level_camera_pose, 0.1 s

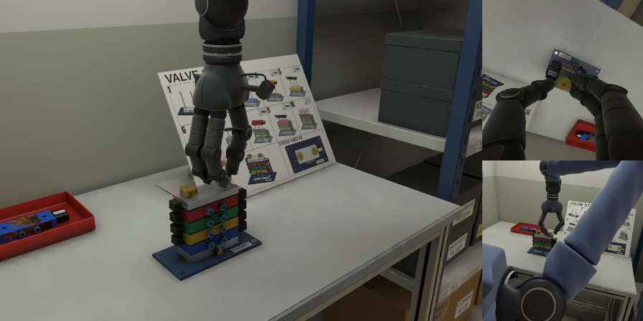R -29 283 700, -1 100 0, -51 0 -86, 29, tips 0 -26 176, 15 24 178, -15 25 178. Base. Camera 427, 0 36 93, 100 0 0
R493571425499600500449500414029t500500500i500500500m500500500 B500500500

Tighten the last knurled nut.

R492571425499600500489500401028m500499500
